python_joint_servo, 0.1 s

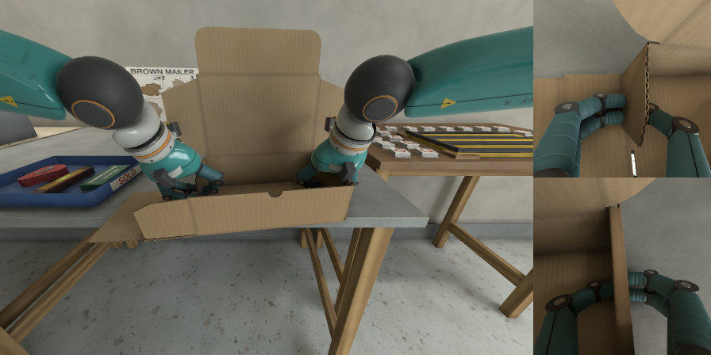R joints 78 50 -73 103 -138 69 -17, 571 -117 12, 53 5 -84, 11 -99 0, 5, tips 0 -10 127, 12 11 130, -12 12 130. L joints 80 59 -80 110 -136 56 -2, 544 133 11, 52 -18 -84, 0 -98 21, 0, tips 0 12 130, 12 -3 130, -12 -5 129. Torso joints 448. Base. Head 0 26. Camera 193 0 220, 90 0 -44, 0 -100 0
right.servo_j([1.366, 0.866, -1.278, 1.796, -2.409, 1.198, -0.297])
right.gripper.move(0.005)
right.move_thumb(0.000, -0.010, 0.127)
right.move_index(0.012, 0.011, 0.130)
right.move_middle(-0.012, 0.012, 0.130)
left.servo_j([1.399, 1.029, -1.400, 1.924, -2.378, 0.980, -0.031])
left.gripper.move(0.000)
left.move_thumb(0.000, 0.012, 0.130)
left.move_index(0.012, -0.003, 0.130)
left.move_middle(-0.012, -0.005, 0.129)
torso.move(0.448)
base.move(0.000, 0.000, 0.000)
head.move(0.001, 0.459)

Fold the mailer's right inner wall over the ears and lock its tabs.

right.servo_j([1.350, 0.851, -1.291, 1.776, -2.449, 1.179, -0.281])
right.gripper.move(0.000)
right.move_thumb(0.000, -0.007, 0.126)
right.move_index(0.012, 0.005, 0.127)
right.move_middle(-0.012, 0.006, 0.127)
left.servo_j([1.367, 1.029, -1.400, 1.923, -2.403, 0.944, -0.006])
left.move_thumb(0.000, -0.004, 0.119)
left.move_index(0.012, 0.008, 0.122)
left.move_middle(-0.012, 0.007, 0.122)
torso.move(0.445)
head.move(-0.001, 0.459)
